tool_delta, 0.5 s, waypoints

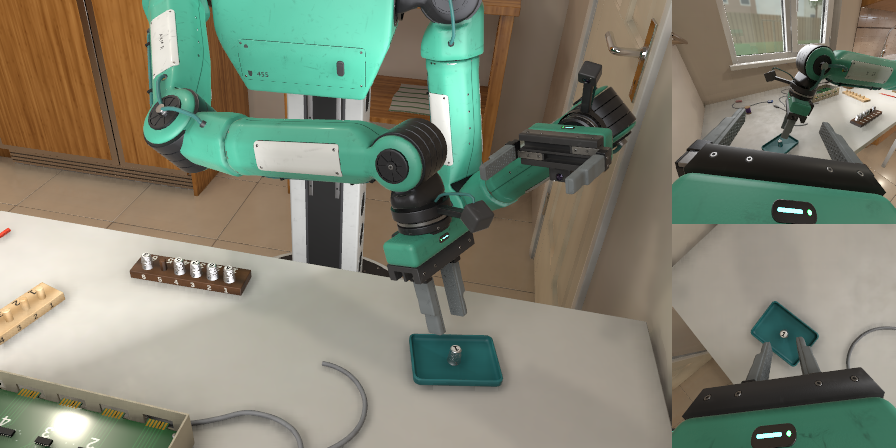R 144 514 555, 28 92 -27, -69 -1 -72, 36. L 251 383 673, -70 7 -72, -68 25 69, 110. Camera 584, 1 56 83, 100 -1 0

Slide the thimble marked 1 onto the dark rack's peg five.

R497500551501499500500 L500500500500500500500
